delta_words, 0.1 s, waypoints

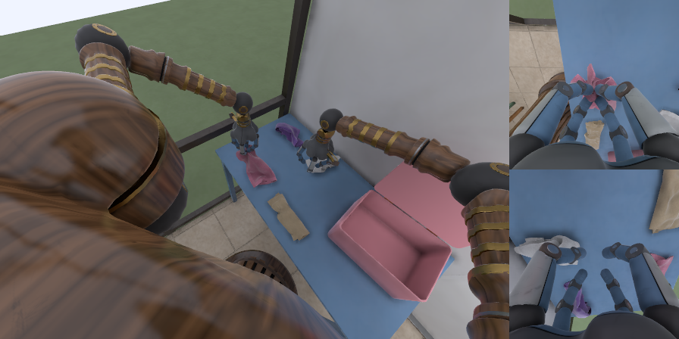R 279 754 504, 0 100 0, -94 0 35, 47, tips 0 -34 179, 34 0 179, 0 33 179, -34 0 179. L -48 745 587, 0 100 0, 18 0 98, 13, tips 0 16 179, 16 0 178, 0 -17 177, -16 -1 178. Base. Head 35 58. Camera 1683, 0 85 53, 100 0 0

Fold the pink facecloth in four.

R left 1 near 1 close 1t500499500i500500500m500500500r500500500 L left 2 down 9 away 6 tipaway 0 close 13t500493496i490500495m500509496r510501494 B500500500 E499500
